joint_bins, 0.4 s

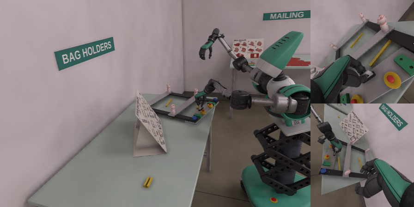R joints 127 66 -50 56 90 -116 -36, 475 -522 355, 0 1 -100, 83 56 1, 45, tips 15 17 124, 21 76 125, 4 76 125, -13 77 122, -28 79 109. L joints 109 -4 -91 74 64 -64 52, 554 -218 57, 2 0 -100, -83 55 -2, 0, tips 16 -39 125, 24 -54 125, 8 -53 126, -10 -43 56, -22 -42 51. Torso joints 133. Base. Camera 711 1360 753, 11 -91 -39, -99 -9 -8

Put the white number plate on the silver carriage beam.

128 128 128 128 128 128 128 118 128 128 128 128 128 128 128 128 128 128 128 128 128 128 128 127 129 128 128 127 130 128 0 128 128 128 128 128 128 128 128 128 128 128 128 128 128 128 128 128 128 128
